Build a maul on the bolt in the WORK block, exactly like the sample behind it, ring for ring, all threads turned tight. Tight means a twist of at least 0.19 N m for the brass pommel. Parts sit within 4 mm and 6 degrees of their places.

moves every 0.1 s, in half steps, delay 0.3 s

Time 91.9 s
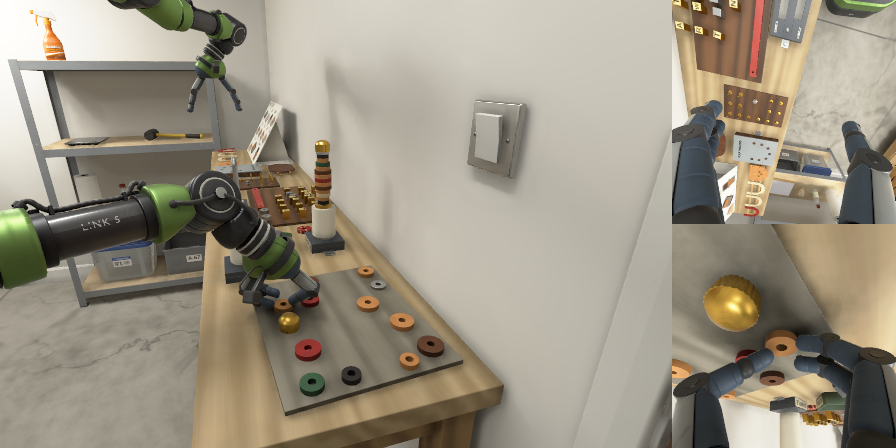C521 R476590392507593537402500519022t500480628i512520630m488518630e396528311 L403520565500600500408500460126t500575645i512426647m488426647e385448494

R493446505500496500500t500506497
R488422515500490500500i500492497m500498499
R480402526500482500500t500506497
R475394535500476500500t500507497i500491496m500498499
R470390542500474500500
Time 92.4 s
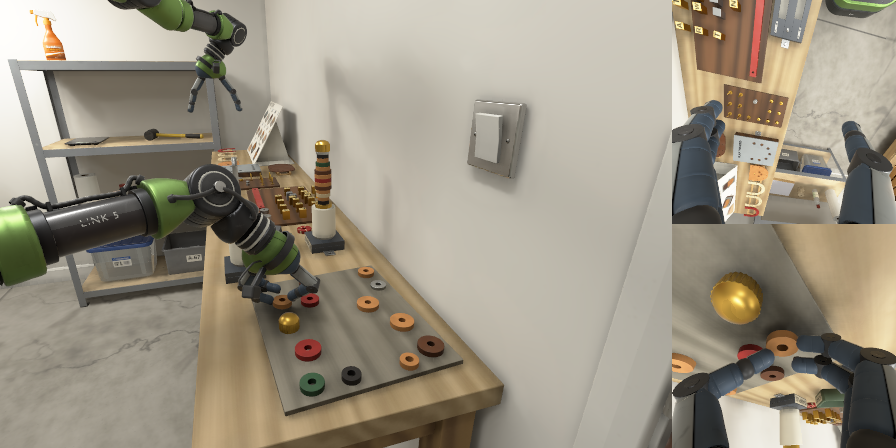C521 R476583393507593537401500517018t500482629i512520631m488514629e396528311 L403520565500600500408500460126t500575645i512426647m488426647e385448494

R468388544500472500500
R466386546502470502500
R466386546502470502500t500508496i500490496m500499500
R466386544500470500500
R468388544500470500500
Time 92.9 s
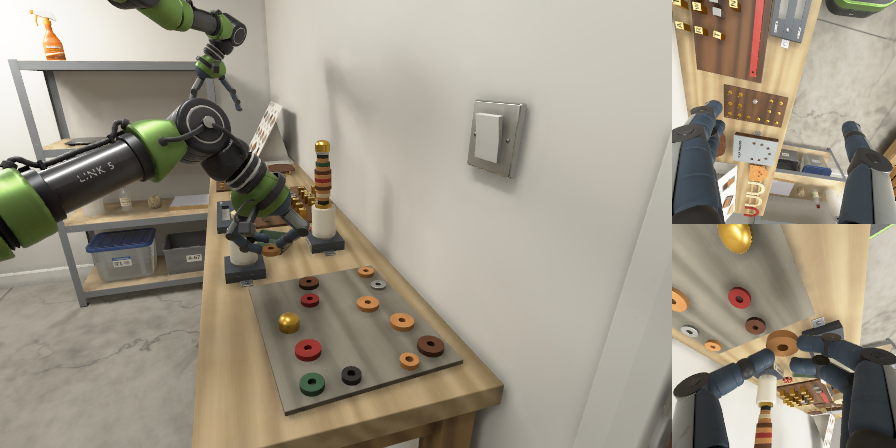C521 R470559402500593537400500498017t500482629i512521631m488512628e398527315 L403520565500600500408500460126t500575645i512426647m488426647e385448494

R463392549500470500500
R458400557500470502500
R450418568500476500500
R445442575502484500500
R446468571502492500500
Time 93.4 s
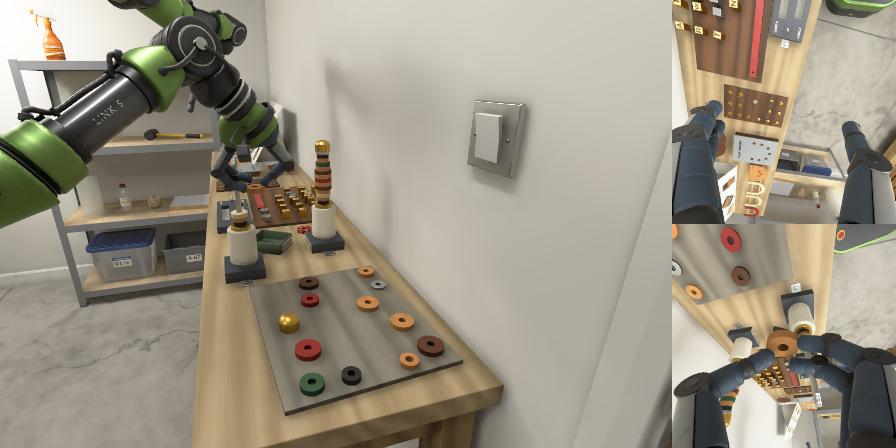C521 R463538412492593536403500478017t500483629i512521631m488511628e405525326 L403520565500600500408500460126t500575645i512426647m488426647e385448494

R452486560
R469500536
R484506516
R496508501
R498504498
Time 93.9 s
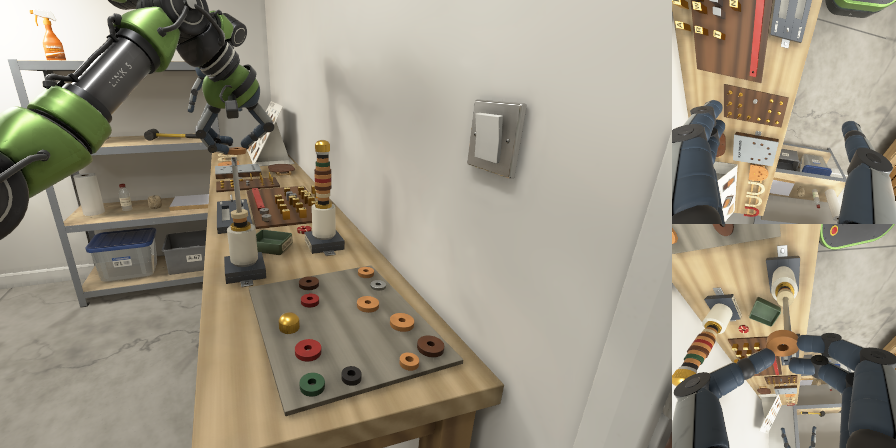C521 R452528427488593536405500468017t500483629i512521631m488511628e407522336 L403520565500600500408500460126t500575645i512426647m488426647e385448494

hold
Rt500507497i500489495
hold
hold
R499500496
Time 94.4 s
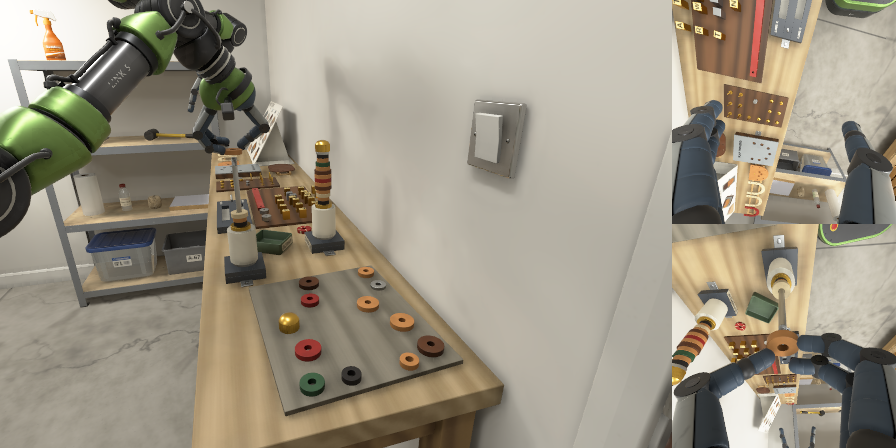C521 R451530428488593536405500468017t500483629i512521631m488511628e406522336 L403520565500600500408500460126t500575645i512426647m488426647e385448494

R499504496
R498506498
R498508498
R498508498
R499508496
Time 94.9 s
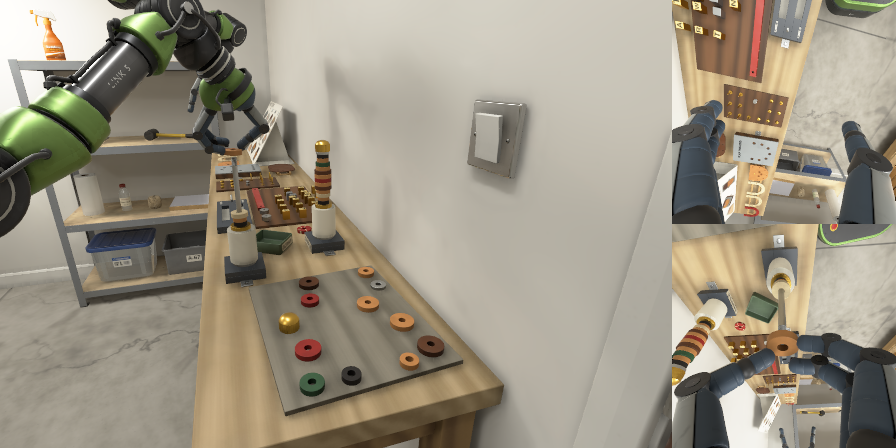C521 R451530428488593536405500468017t500482629i512521631m488511628e406522335 L403520565500600500408500460126t500575645i512426647m488426647e385448494

R498506498
hold
hold
hold
R499508496
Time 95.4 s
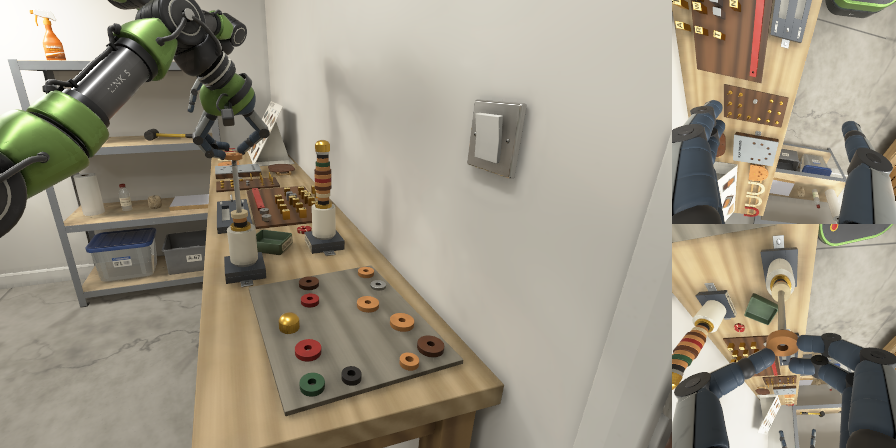C521 R451532428488593536405500468017t500482629i512521631m488511628e406522335 L403520565500600500408500460126t500575645i512426647m488426647e385448494

R499520496
R499542496502500502500
R501562496504500503500
R499580496506500503500
R499588496506500501500
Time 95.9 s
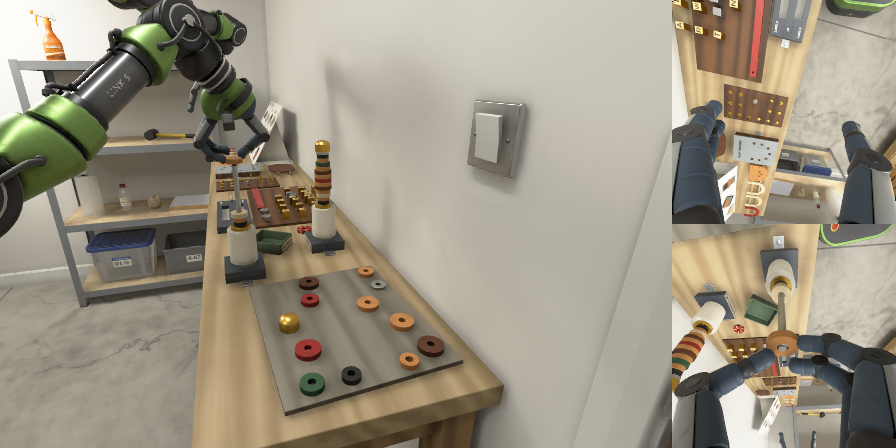C521 R451536428488593536405500468017t500482629i512521631m488511628e405523333 L403520565500600500408500460126t500575645i512426647m488426647e385448494

R499584496
R499572496
R499554496
R500538498
R500520498
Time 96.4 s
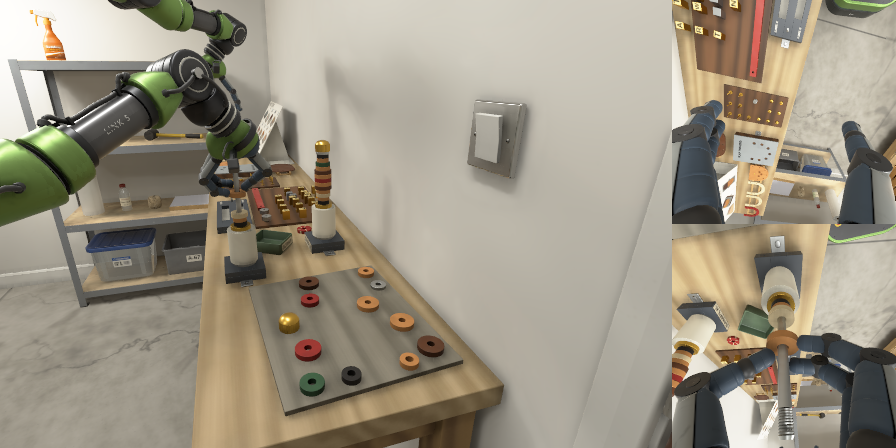C521 R451553428487591539405500468017t500482629i512521631m488511628e402525327 L403520565500600500408500460126t500575645i512426647m488426647e385448494

hold
Ri500488495
hold
hold
Rt500504498i500494497
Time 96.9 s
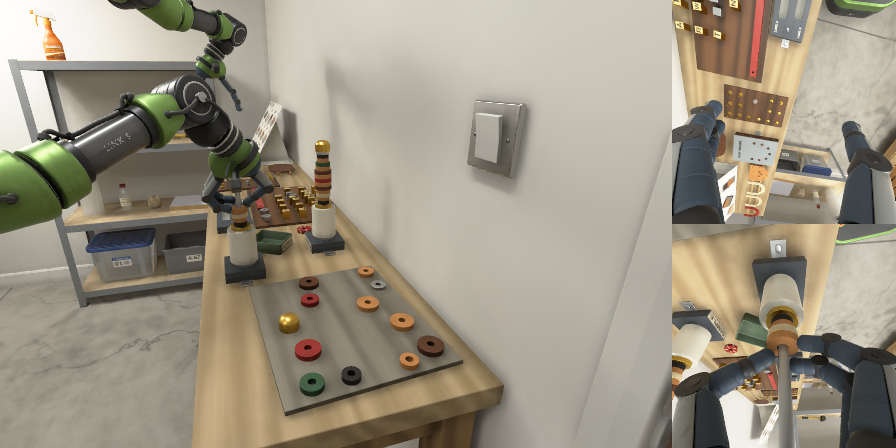C521 R451558428487591539405500468017t500482629i512520631m488511628e402525326 L403520565500600500408500460126t500575645i512426647m488426647e385448494

Rt500501500i500500501
Rt500498500i500502500m500502500
Rt500497500i500503500m500503500
Rt500495500i500504500m500505500
Rt500492500i500508500m500511501
Rt500489500i500509499m500515502
Ri500505499m500513502
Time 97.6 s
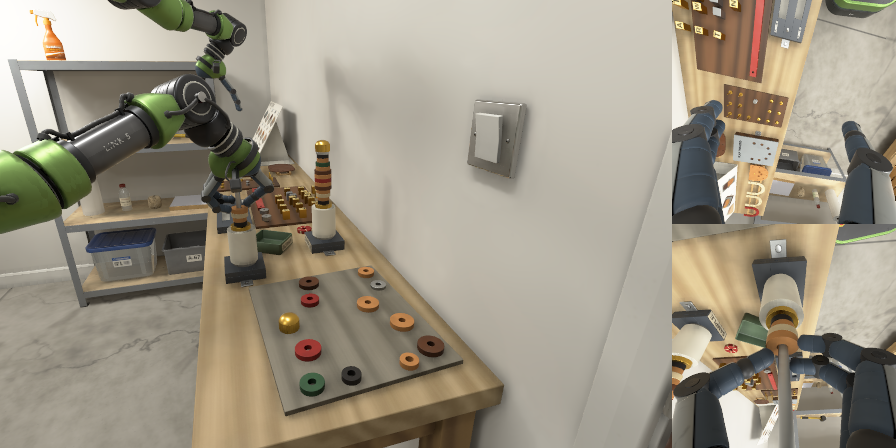C521 R451558428487591539405500468022t500480629i512523631m488514628e402525326 L403520565500600500408500460126t500575645i512426647m488426647e385448494

hold
Rm500504501
hold
hold
R499492494m500501500
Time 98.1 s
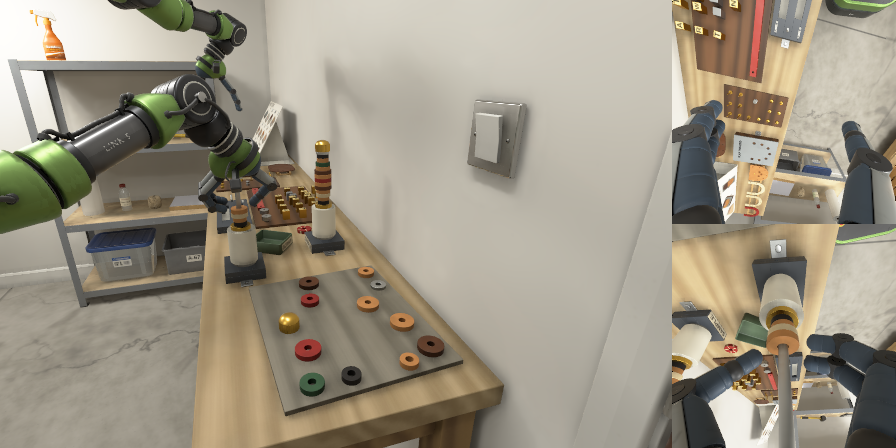C521 R451558428487591539405500468044t500469629i512530631m488529630e402525326 L403520565500600500408500460126t500575645i512426647m488426647e385448494

R502484488
R511480467
R523486436
R545504421
R568530428498500500500
R588554449498502500500
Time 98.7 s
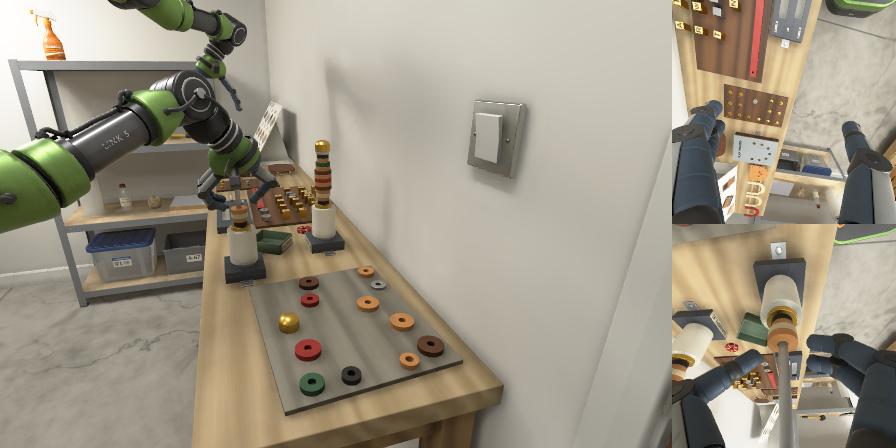C521 R452556425487591539405500468044t500469629i512530631m488530631e401526323 L403520565500600500408500460126t500575645i512426647m488426647e385448494

R599572469496502497500
R602578479496504497500
R601580483
R591576486
R573568486498502498500
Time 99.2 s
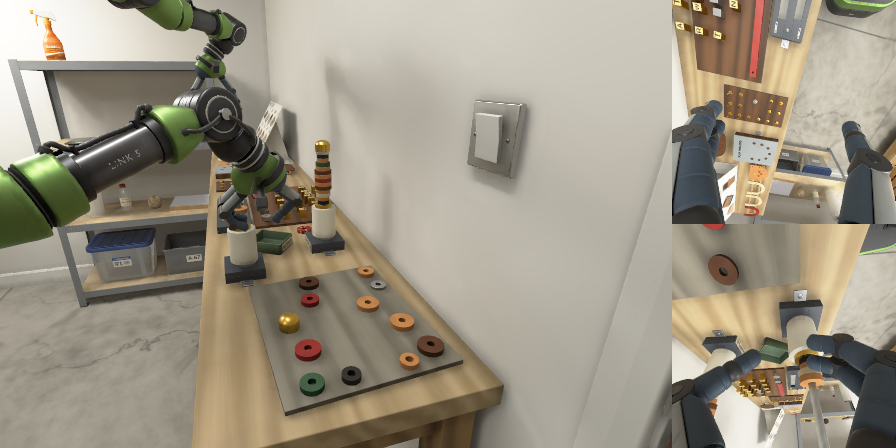C521 R471567413488592537405500469044t500469629i512530631m488530630e405526322 L403520565500600500408500460126t500575645i512426647m488426647e385448494

R550552489
R525536493
R508522497
hold
hold
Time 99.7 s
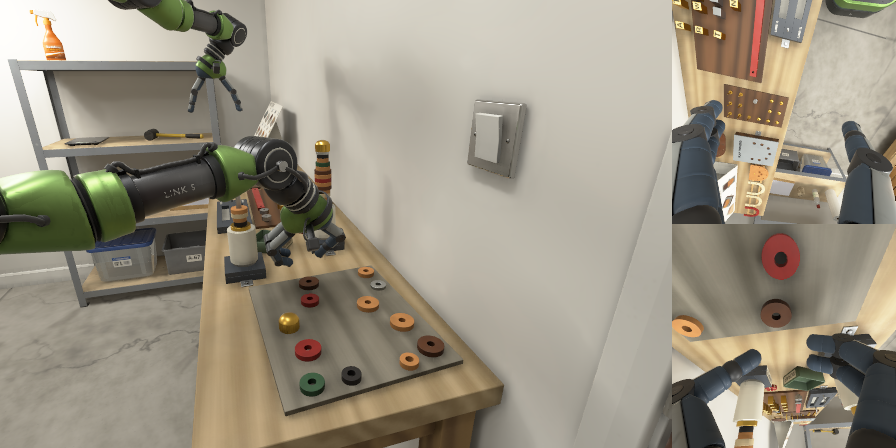C521 R486581411489593536404500470044t500469629i512530631m488530630e412524326 L403520565500600500408500460126t500575645i512426647m488426647e385448494

hold
hold
R499506496
R497516495
R497530495
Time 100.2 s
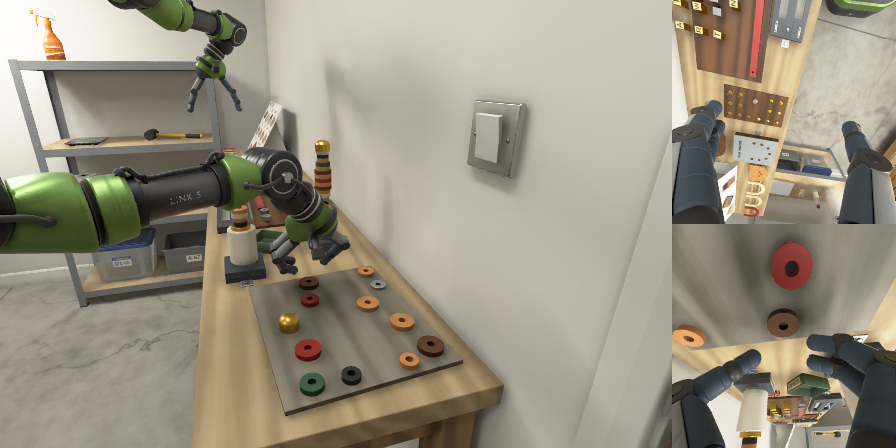C521 R486583411489593536404500471044t500469629i512530631m488530630e412523326 L403520565500600500408500460126t500575645i512426647m488426647e385448494

R497538495
R499534496
R499526496
hold
hold
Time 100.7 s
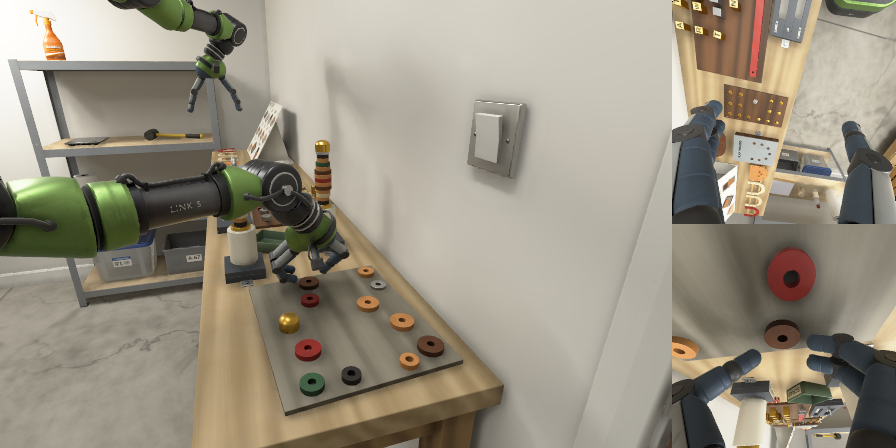C521 R486589411489593536404500470044t500469629i512530631m488530630e413523327 L403520565500600500408500460126t500575645i512426647m488426647e385448494

hold
Rt500504500i500496500m500496500
Rt500512500i500488500m500488500
Rt500512500i500488500
Rt500506500i500495500m500495500
Rt500500498i500499498m500501499
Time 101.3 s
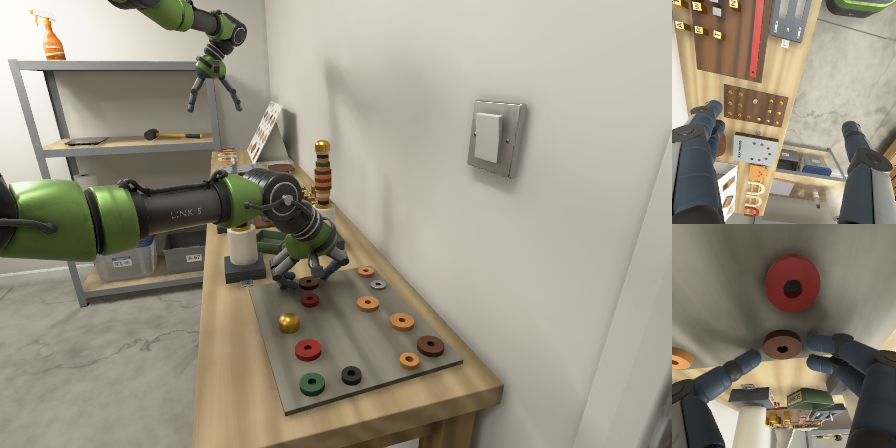C521 R486591411489593536404500471038t500472630i512527631m488526631e413523327 L403520565500600500408500460126t500575645i512426647m488426647e385448494

R498502498t500500498i500499498m500502499
R498500498t500505498i500495498m500497499
R498486498i500494499m500495499
R496468499t500506499
R490438503i500493498
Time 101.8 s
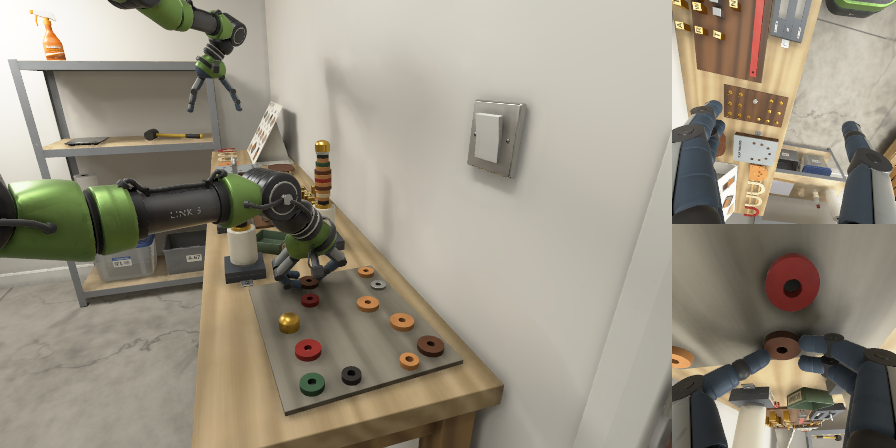C521 R486590411489593536404500471028t500478628i512522630m488522630e413523327 L403520565500600500408500460126t500575645i512426647m488426647e385448494

R481410507t500505498
R470388512500498500500i500492497m500499500
R459378517t500506498m500498500
R453374520t500507497i500491497m500498499
R453372520i500490496m500498499
